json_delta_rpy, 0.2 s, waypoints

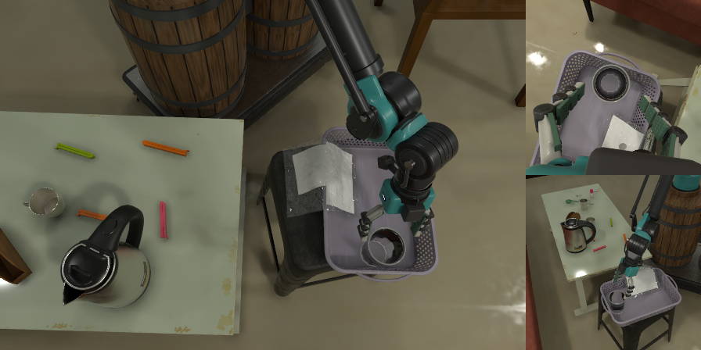R 317 857 645, 20 27 -94, 79 -61 -1, 101. Camera 641 783 1448, -25 -24 -94, -73 69 2

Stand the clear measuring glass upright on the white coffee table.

{"arm": {"position": {"x": -3.0, "y": 3.2, "z": -0.6}, "rotation": {"roll": 0.4, "pitch": -0.7, "yaw": 0.8}}}
